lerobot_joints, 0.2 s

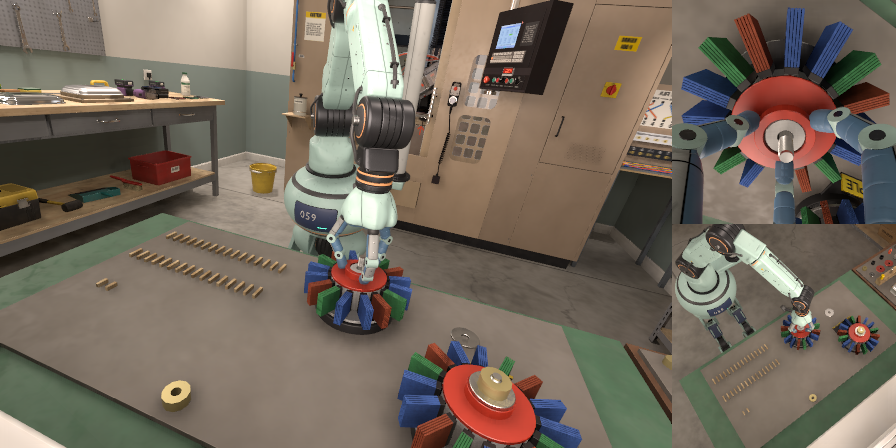R joints -28 32 94 -5 47 -57, 452 249 901, -1 0 -100, 3 100 0, 48, tips 0 -32 147, 29 17 147, -27 16 147. Torso joints 253. Base. Camera 971 350 1208, -88 -26 -40, -33 94 11
{"j1.pos": -27.9, "j2.pos": 31.6, "j3.pos": 93.7, "j4.pos": -5.4, "j5.pos": 47.2, "j6.pos": -57.2, "grip.pos": 34, "thumb_x.pos": 0.0, "thumb_y.pos": -32.0, "thumb_z.pos": 146.8, "index_x.pos": 29.0, "index_y.pos": 16.5, "index_z.pos": 146.9, "middle_x.pos": -26.7, "middle_y.pos": 15.9, "middle_z.pos": 146.8, "t1.pos": 253.3, "forward.pos": 0.0, "left.pos": 0.0, "turn_left.pos": 0.0}

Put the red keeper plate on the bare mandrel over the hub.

{"j1.pos": -27.8, "j2.pos": 31.8, "j3.pos": 93.6, "j4.pos": -5.4, "j5.pos": 47.2, "j6.pos": -57.3, "grip.pos": 84, "thumb_x.pos": 0.0, "thumb_y.pos": -74.0, "thumb_z.pos": 149.8, "index_x.pos": 64.0, "index_y.pos": 36.5, "index_z.pos": 148.9, "middle_x.pos": -62.7, "middle_y.pos": 35.9, "middle_z.pos": 149.8, "t1.pos": 253.3, "forward.pos": 0.0, "left.pos": 0.0, "turn_left.pos": 0.0}
